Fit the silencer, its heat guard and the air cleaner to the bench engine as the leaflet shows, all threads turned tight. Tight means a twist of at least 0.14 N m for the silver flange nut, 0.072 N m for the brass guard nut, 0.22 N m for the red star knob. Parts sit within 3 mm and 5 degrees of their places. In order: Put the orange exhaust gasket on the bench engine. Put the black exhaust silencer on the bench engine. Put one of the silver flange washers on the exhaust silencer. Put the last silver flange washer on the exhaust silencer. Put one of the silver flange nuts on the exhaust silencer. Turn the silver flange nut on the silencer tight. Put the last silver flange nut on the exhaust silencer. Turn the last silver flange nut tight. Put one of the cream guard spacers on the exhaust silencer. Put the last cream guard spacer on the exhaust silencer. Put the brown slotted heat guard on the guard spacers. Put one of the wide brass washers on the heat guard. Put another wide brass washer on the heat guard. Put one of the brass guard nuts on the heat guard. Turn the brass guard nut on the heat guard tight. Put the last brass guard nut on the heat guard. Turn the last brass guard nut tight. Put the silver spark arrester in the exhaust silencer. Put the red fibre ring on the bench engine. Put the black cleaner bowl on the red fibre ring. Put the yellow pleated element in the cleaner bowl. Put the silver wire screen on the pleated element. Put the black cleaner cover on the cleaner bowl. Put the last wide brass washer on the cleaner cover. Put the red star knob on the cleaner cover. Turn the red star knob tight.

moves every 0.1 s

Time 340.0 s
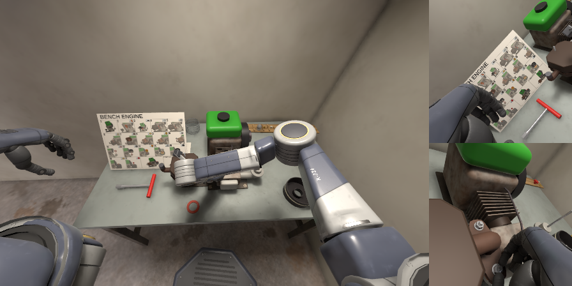C547 R498645328495600504574500567004t518532607i518558608m506543574r490540566l478539559e554570311 L399581303501600500475500403035t515478624i521428626m504428625r487427621l472426610e384594239 E505547

R500500498500506500500t500506498i500496497m500500498r500500498
R500500498500511500500i501496498m500500497l501500498
R500500498500513500500t501503499r500500498e491503499
R500500498500513501500t501504499i501495498
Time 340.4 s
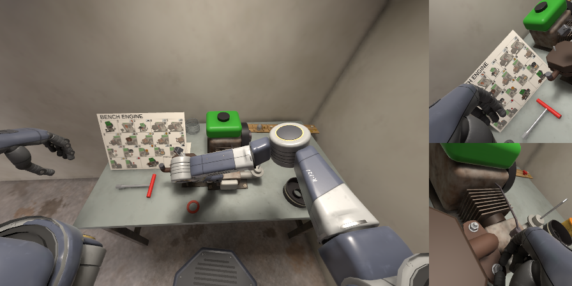C547 R498645328496600505583500556002t517534606i519558608m507543572r490540564l479539558e551572311 L399581303501600500475500403035t515478624i521428626m504428625r487427621l472426610e384594239 E505547

R500500499499514502500t501504498i501494497m500500499
R500500499499514502500t501505498l500500499
R501500498499513502500t502506497i501493496m500500499r500501499
R501500499499512503500t502505498i501494497
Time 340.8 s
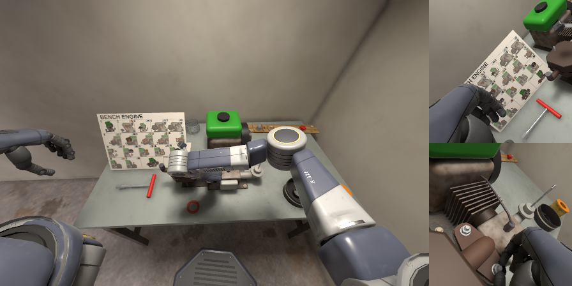C547 R498645327494600505592504538002t516534606i519558608m507543571r490540563l479539557e550574310 L399581303501600500475500403035t515478624i521428626m504428625r487427621l472426610e384594239 E505547

R501500499499508502500t500502499i500498499r499500500
Rt500499500i500501500m500500501r500499501l500500501
Rt500498500i500502500
Rt500496501i500504500
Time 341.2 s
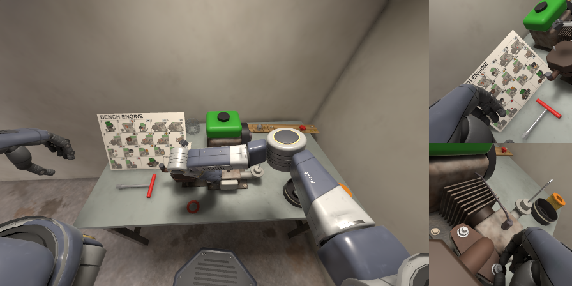C547 R498645327493600504595506531004t516532606i518559608m507543571r490540563l478539557e550575310 L399581303501600500475500403035t515478624i521428626m504428625r487427621l472426610e384594239 E505547

Rt500498500
Ri500503500m500500501r500500501
Rt501500499i499502500m500500502l500500501
Rt501500500r500500502l500500502
Rm500500502
hold
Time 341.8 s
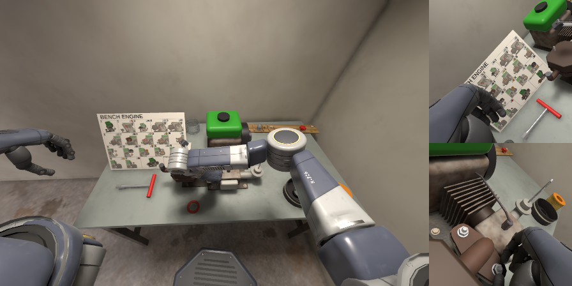C547 R498645327493600504595505532008t517531606i518563608m507543574r490540565l478539559e550575310 L399581303501600500475500403035t515478624i521428626m504428625r487427621l472426610e384594239 E505547

hold
R501487501e500489502
R501473503e501479503
R505463507500499500500e505468503
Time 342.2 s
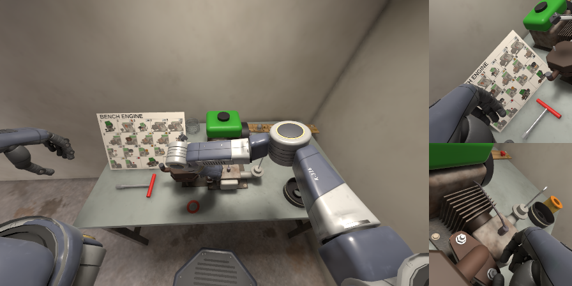C547 R498639328493600504595506532008t517531607i518564608m507543574r490540566l478539559e550570311 L400581303501600500475500403035t515478624i521428626m504428625r487427621l472426610e384594239 E505547

R509458511500498499500e506453502 Le501500499
R515458513500497499500e508444498
R520459515499497499500e513446494
R526462517499497498500e519460493
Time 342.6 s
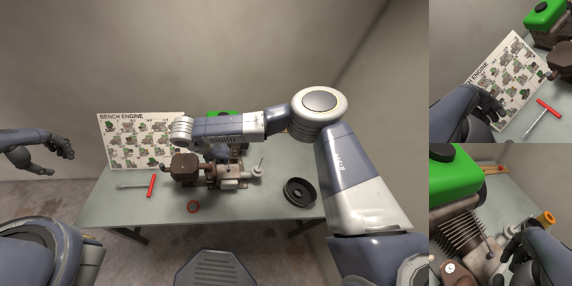C547 R505618336494600504593504536008t517531607i518564608m507543574r490540566l478539559e555548310 L400581303501600500475500403035t515478624i521428626m504428625r487427621l472426610e384594239 E505547

R530465517499497498500e524472493
R533469516499497499500
R535471517499497499500
R538475517500497498500
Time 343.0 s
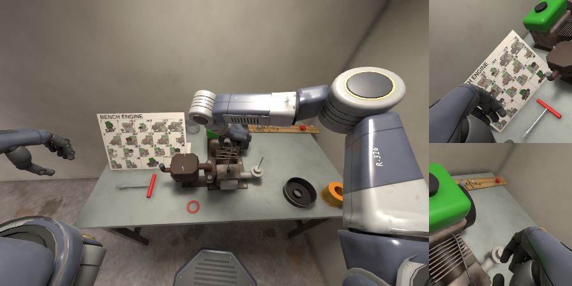C547 R518607342496600502592503540008t517531607i518564608m507543574r490540566l478539559e567538307 L399581303501600500475500403035t515478624i521428626m504428625r487427621l472426610e384594239 E505547

R540478516500497498500
R541481515500497499500
R543484514500497499500
R545488512500497498500e533504489
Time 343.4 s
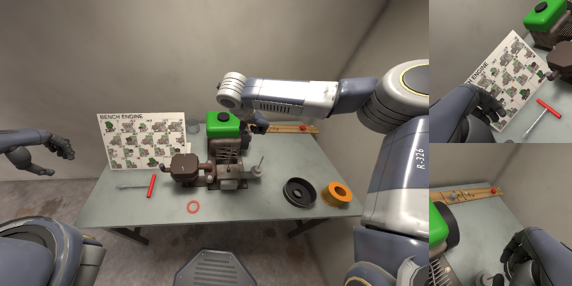C547 R539597350498600501589501545008t517531607i518564608m507543574r490540566l478539559e581534301 L399581303501600500475500403035t515478624i521428626m504428625r487427621l472426610e384594239 E505547

R544492508
R536501500500499499500
R525506494500498499500e521508491
R513505494
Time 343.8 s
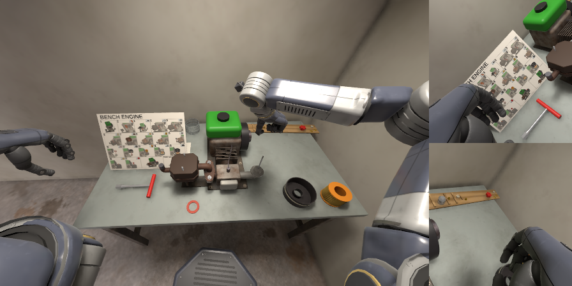C547 R552598350500600501588500547008t517531607i518564608m507543574r490540566l478539559e593536296 L399581303501600500475500403035t515478624i521428626m504428625r487427621l472426610e383594239 E505547

R505502497500500500500
hold
hold
hold
hold
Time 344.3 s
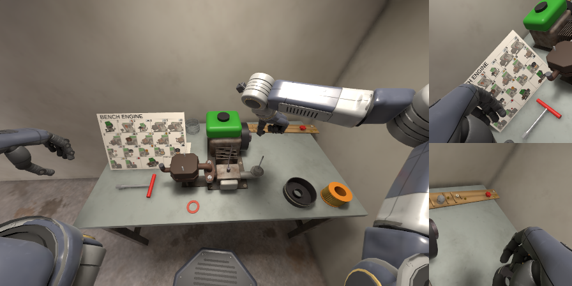C547 R553598350500600501588500547008t517531607i518564608m507543574r490540566l478539559e595537296 L399581303501600500475500403035t515478624i521428626m504428625r487427621l472426610e384594239 E505547

Re501506502
Re502516505
R501500500e504523506
R501500500e503525506
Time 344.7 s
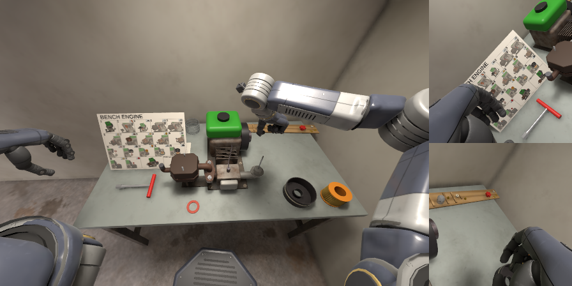C547 R553599350500600500588500547008t517531607i518564608m507543574r490540566l478539559e596543297 L399581303501600500475500403035t515478624i521428626m504428625r487427621l472426610e384594239 E505547

Re502516503
hold
hold
hold
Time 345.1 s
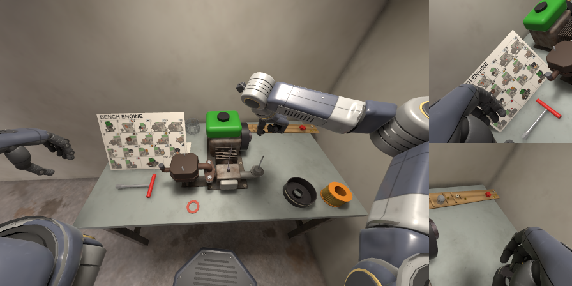C547 R553598351500600500588500547008t517531607i518564608m507543574r490540566l478539559e596547298 L399581303501600500475500403035t515478624i521428626m504428625r487427621l472426610e383594239 E505547

B502497502
B505489508
B510479515
B516470522
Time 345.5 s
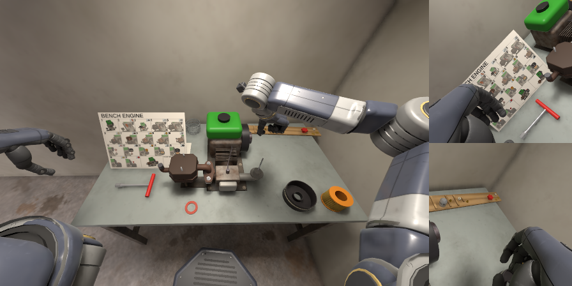C547 R554598351500600501588500547008t517531607i518564608m507543574r490540566l478539559e597547297 L400581303501600500475500403035t515478624i521428626m504428625r487427621l472426610e383594240 E505547

B520462527
B524454532
B527449537
B529446540
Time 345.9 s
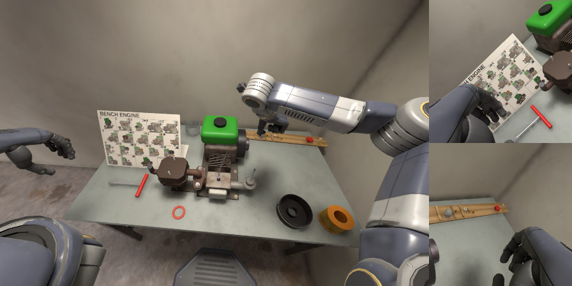C547 R553598351499600500588500547008t517531607i518564608m507543574r490540566l478539559e595547295 L400581303501600500475500403035t515478624i521428626m504428625r487427621l472426610e381594240 E505547

B530444541
B530443542
B530444541
B529446539
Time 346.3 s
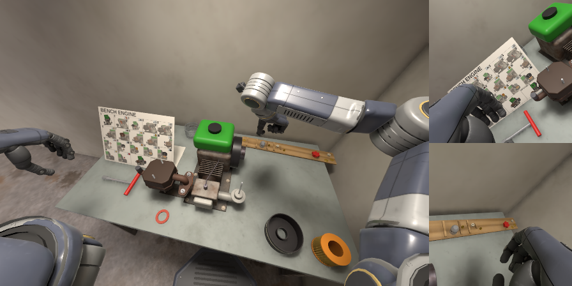C547 R553598351499600500588500547008t517531607i518564608m507543574r490540566l478539559e594547295 L399581303501600500475500403035t515478624i521428626m504428625r487427621l472426610e380594239 E505547

B527450536
B523456532
B519463527
B515471522
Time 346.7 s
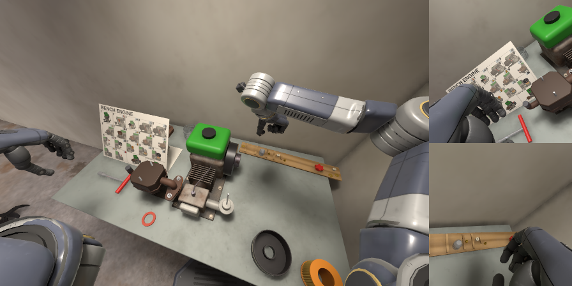C547 R552598350499600500588501547008t517531607i518564608m507543574r490540566l478539559e594547296 L399581303500600500475500403035t515478624i521428626m504428625r487427621l472426610e381594238 E505547

B510480515
B505490507
hold
hold
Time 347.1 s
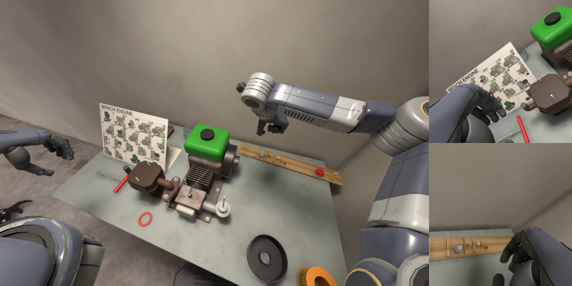C547 R553598350499600500588500547008t517531607i518564608m507543574r490540566l478539559e596547298 L399581303500600500475500403035t515478624i521428626m504428625r487427621l472426610e383594238 E505547

hold
hold
hold
hold
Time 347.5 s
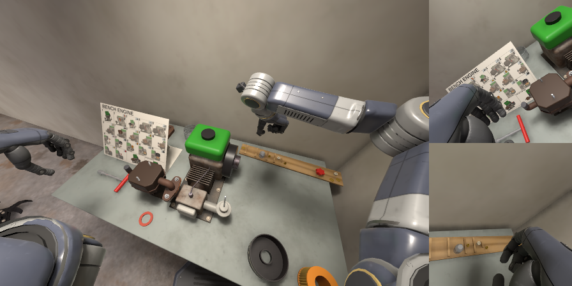C547 R553598351500600500588500547008t517531607i518564608m507543574r490540566l478539559e596547298 L399581303501600500475500403035t515478624i521428626m504428625r487427621l472426610e383594239 E505547

hold
hold
R515500498t500496500i499504500e509490491
R531502498500501500500e519488483
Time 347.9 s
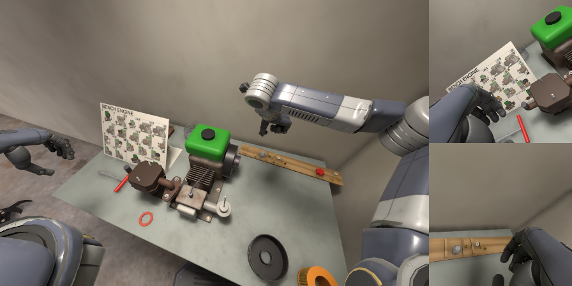C547 R557599350500600501589500546011t517529607i517565608m507543574r490540566l478539559e598545296 L399581303501600500475500403035t515478624i521428626m504428625r487427621l472426610e384594239 E505547

R543507497500502500500t500496500e526495478
R550512496500502500500i500501500e529502475
R552514496500502500500e530507473
R551515497500502500500e526508474
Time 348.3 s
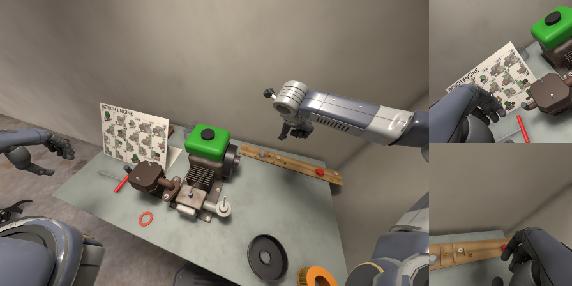C547 R576603350500600500590500544014t517526607i517567608m507543574r490540566l478539559e610545286 L399581303501600500475500403035t515478624i521428626m504428625r487427621l472426610e383594239 E505547

R551517497500502500500e523508474
R551518497500503500500e520510476
R550518497500503500500e519514476
R550519497501503500500e517517477
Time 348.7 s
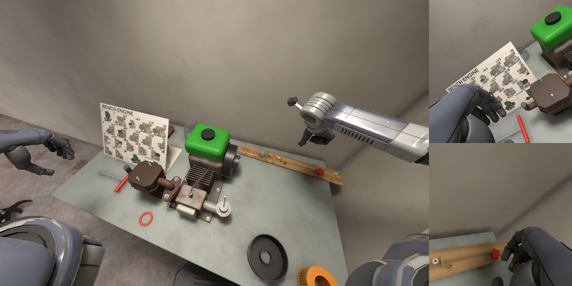C547 R601612349499600500592501540014t517526607i517567608m507543574r490540566l478539559e620550274 L399581303501600500475500403035t515478624i521428626m504428625r487427621l472426610e383594239 E505547

R550521496501503499500e514516479
R549522496500503499500e511512481
R548523497500503500500e508512485
R547523497500503500500e507513486
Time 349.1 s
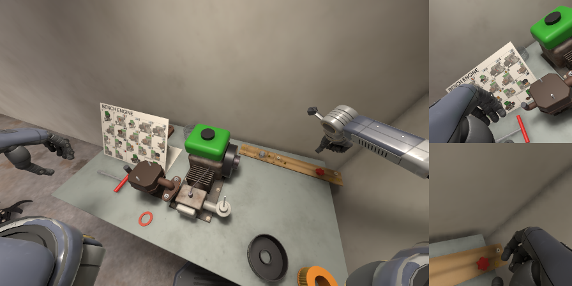C547 R623622348499600500593501536014t517526607i517567608m507543574r490540566l478539559e625556266 L399580303501600500475500403035t515478624i521428626m504428625r487427621l472426610e383594239 E505547

R547525497501503500500e506516488
R546527497501503499500e504517492
R545529497500503499500e502518496 Le500500499
R543531498500503500500e500519499
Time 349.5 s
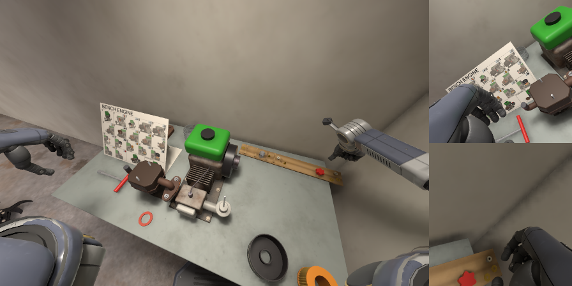C547 R643635347499600500595501532014t517526607i517567608m507543574r490540566l478539559e627563262 L399581303501600500475500403035t515478624i521428626m504428625r487427621l472426610e383594239 E505547

R540534498501503500500e498521503
R537537498501502499500e497522504
R531540498500502499500e494525508
R524541498500502500500e492526510
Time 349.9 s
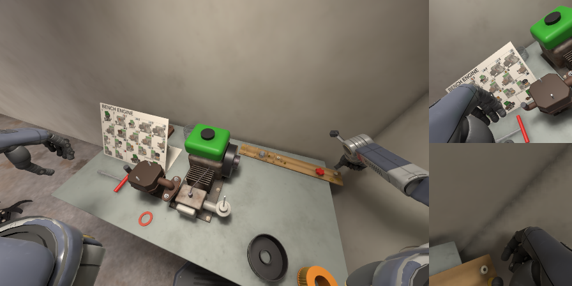C547 R659653346499600499596501528014t517526607i517567608m507543574r490540566l478539559e625573263 L399581303501600500475500403035t515478624i521428626m504428625r487427621l472426610e383594239 E505547

R515535499
R506528500501501499500
R501515500
hold
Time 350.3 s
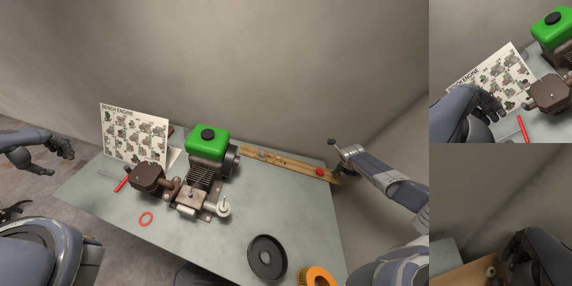C547 R662663346500600500596500527014t517526607i517567608m507543574r490540566l478539559e622581266 L399581303501600500475500403035t515478624i521428626m504428625r487427621l472426610e383594238 E505547

hold
hold
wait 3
R499499500
hold
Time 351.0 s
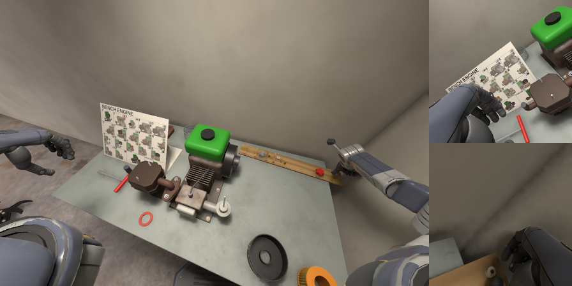C547 R661663346500600500596500527014t517526607i517567608m507543574r490540566l478539559e622581266 L399581303501600500475500403035t515478624i521428626m504428625r487427621l472426610e383594238 E505547

R499500499
hold
hold
R500505499
R501511498
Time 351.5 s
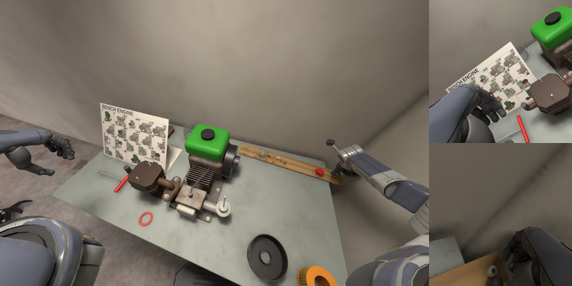C547 R661665346500600500596500527014t517526607i517567608m507543574r490540566l478539559e622582267 L399581303501600500475500403035t515478624i521428626m504428625r487427621l472426610e383594239 E505547

R501512499500501500500
R500511499
R500508499
R499506499
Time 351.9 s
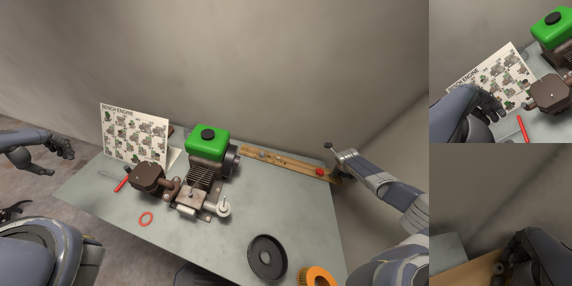C547 R662669346500600500596500526014t517526607i517567608m507543574r490540566l478539559e620585268 L399581303501600500475500403035t515478624i521428626m504428625r487427621l472426610e383594238 E505547

R500503499
hold
hold
Rt500504500i500496500
Rt500505500i500495500
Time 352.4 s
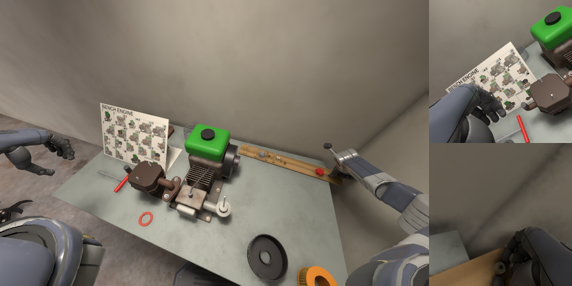C547 R662670346500600500596500526014t517526607i517567608m507543574r490540566l478539559e620586268 L399581303501600500475500403035t515478624i521428626m504428625r487427621l472426610e383594238 E505547

hold
Ri501495500
Rt500502500i500495500
Ri500495500
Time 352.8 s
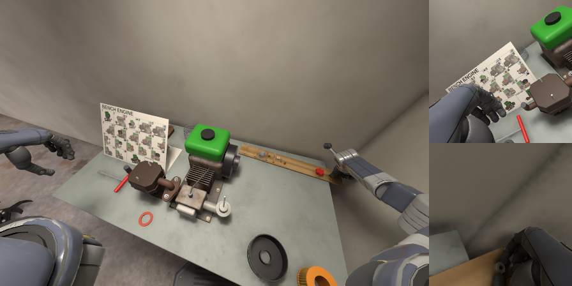C547 R662670346500600500596500526006t517531607i518561608m507543574r490540566l478539559e620586268 L399581303501600500475500403035t515478624i521428626m504428625r487427621l472426610e383594238 E505547

Rt500503500i500496500
Rt500500499i500499499
Rt501502498i501497498m500500498r500501498l501500498
Rm500500497r500500497
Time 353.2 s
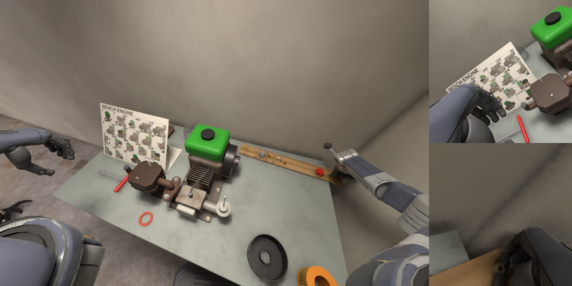C547 R662670346500600500596500526005t517531606i518559608m507543574r490540565l478539559e620586268 L399581303501600500475500403035t515478624i521428626m504428625r487427621l472426610e383594238 E505547

Rt501504498i501496498m500500497l501500497
Rt500503499m500500497r500500497
Ri500495498m500500497r500500497l500500498
Rm500500497r500500497l500500498
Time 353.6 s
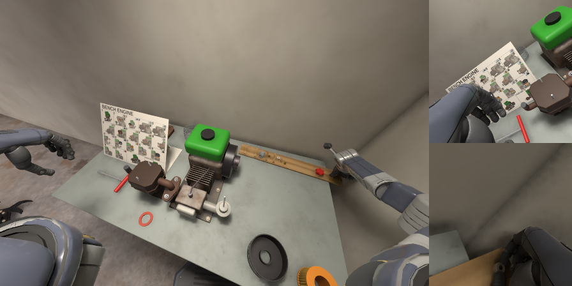C547 R662670346500600500596500526003t518533606i518559608m507543570r490540562l479539556e620586268 L399581303501600500475500403035t515478624i521428626m504428625r487427621l472426610e383594238 E505547

Rm500500497r500500497l500501498
R500498499
R500491499m500500497r500501498l500501498
R499482499500499500500e506487497
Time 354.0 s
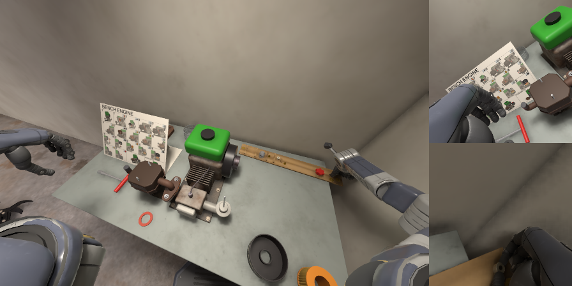C547 R662669346500600500596500526003t518533606i518559608m507543567r490540559l479540554e620585268 L399581303501600500475500403035t515478624i521428626m504428625r487427621l472426610e383594238 E505547

R493472499500497500500
R486466498500496501500i501495498m500501499r499501499l500501499
R477463498500494501500
R467463498500493500500e509477488
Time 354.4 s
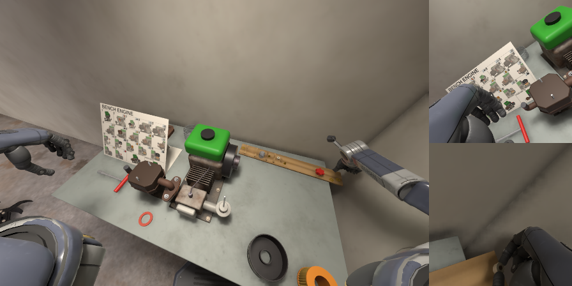C547 R657657345500600500595500531003t518533606i518558608m507544565r490541558l478541552e625576262 L399581303501600500475500403035t515478624i521428626m504428625r487427621l472426610e383594238 E505547

R460467497500492500500e507477490
R457472497500491500500e505479492
R455475497500491501500
R453477497499491501500
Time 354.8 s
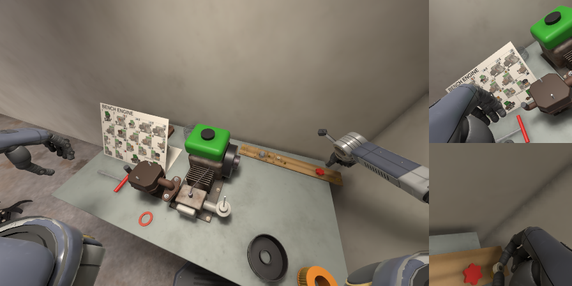C547 R637641344500600500590500545003t518533606i518558608m507544564r490542557l478541552e628567258 L399581303501600500475500403035t515478624i521428626m504428625r487427621l472426610e383594239 E505547

R452479497500491500500e500486502
R452481497500490500500
R451482497499489501500
R451484497500489501500e497490508
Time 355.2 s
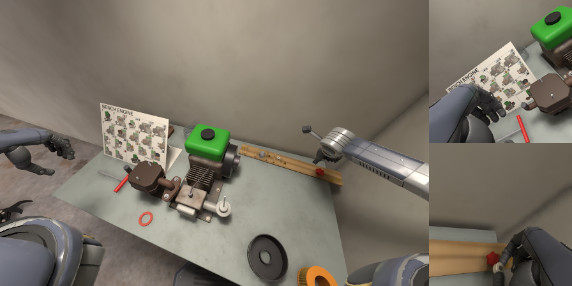C547 R619634344500600500583500556003t518533606i518558608m507544564r490542557l478541552e628562259 L399581303501600500475500403035t515478624i521428626m504428625r487427621l472426610e383594239 E505547

R451485496500489501500
R451485496499489500500
R450486497500489500500e493493518
R450487497500489501500e492493519
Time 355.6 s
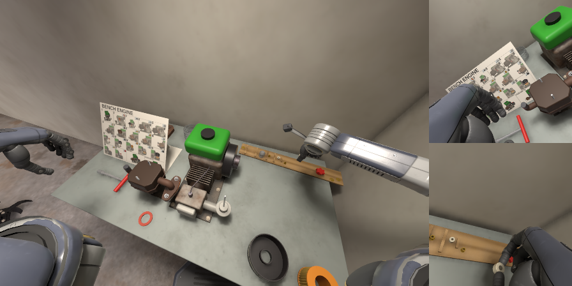C547 R594626342500600500571500571003t518533606i518558608m507544564r490542557l478541552e625558265 L399580303501600500475500403035t515478624i521428626m504428625r487427621l472426610e383594239 E505547

R450488497500488501500e490494521
R450489496500488500500e487496524
R450488496500488500500e486496525
R450489497500488500500e483497527
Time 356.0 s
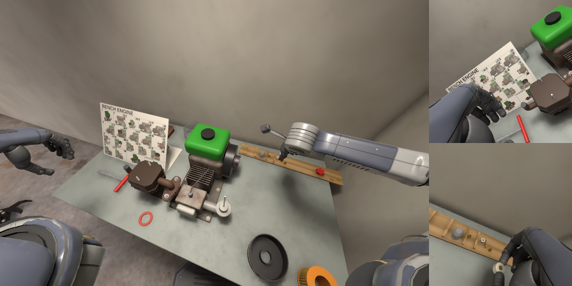C547 R571621341500600500557500582003t518533606i518558608m507544564r490542557l478541552e620555275 L399581303501600500475500403035t515478624i521428626m504428625r487427621l472426610e383594239 E505547

R451490497500488500500e482498527
R450491496500488501500e479496527
R450491496500488501500
R450491496500488500500
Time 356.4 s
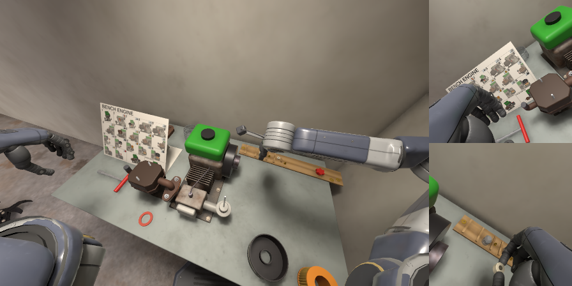C547 R551618340500600500543500591003t518533606i518558608m507544564r490542557l478541552e611554287 L399581303501600500475500403035t515478624i521428626m504428625r487427621l472426610e383594239 E505547

R450491497500488500500e472498527
R450492497500488501500e470497525
R449493496500488501500e467498524
R450493496500488500500e466499522
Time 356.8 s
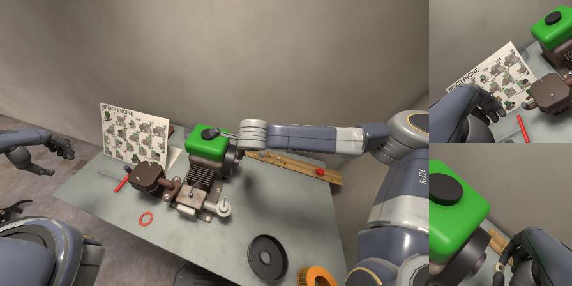C547 R526614338500600500523500597003t518533606i518558608m507544564r490542557l478541552e597553299 L399581303501600500475500403035t515478624i521428626m504428625r487427621l472426610e383594238 E505547

R450493496500489500500e465498520
R450494496500489500500e463499518
R450495497500489501500e461502516
R450495497500489501500e462502513
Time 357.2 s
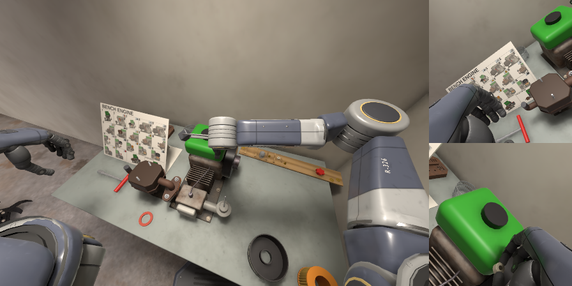C547 R506611337500600499508501600003t518533606i518558608m507544564r490542557l478541552e580553307 L399581303501600500475500403035t515478624i521428626m504428625r487427621l472426610e384594238 E505547

R450496496500489501500e460500510
R450496496500489500500
R450496496501490500500
R450498496501491501500e458502503
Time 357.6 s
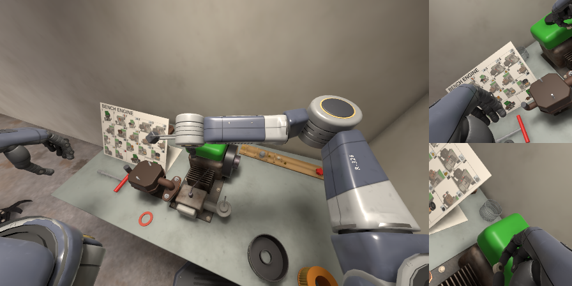C547 R480609336501600499489501599003t518533606i518558608m507544564r490542557l478541552e562553311 L399580303501600500475500403035t515478624i521428626m504428625r487427621l472426610e383594239 E505547

R450499496500491501500e459503501
R450499496500491501500e457503498
R450501496501491501500
R450503496501492501500
